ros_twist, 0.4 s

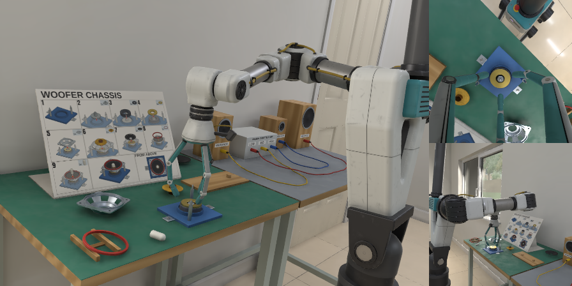R 449 97 55, 0 0 -100, -17 99 0, 64, tips 0 -38 199, 33 19 200, -33 19 200. Base. Camera -217 824 435, 63 -74 -23, -74 -66 12

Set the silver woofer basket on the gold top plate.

twist: {linear: {x: 0.094, y: 0.120, z: 0.042}, angular: {x: 0.00, y: 0.00, z: -0.29}}
gripper: {position: 0.077}
thumb: {thumb_x: 0.000, thumb_y: -0.021, thumb_z: 0.000}
index: {index_x: 0.018, index_y: 0.012, index_z: -0.001}
middle: {middle_x: -0.019, middle_y: 0.011, middle_z: 0.000}
cmd_vel: {linear: {x: 0.000, y: 0.000}, angular: {z: 0.000}}
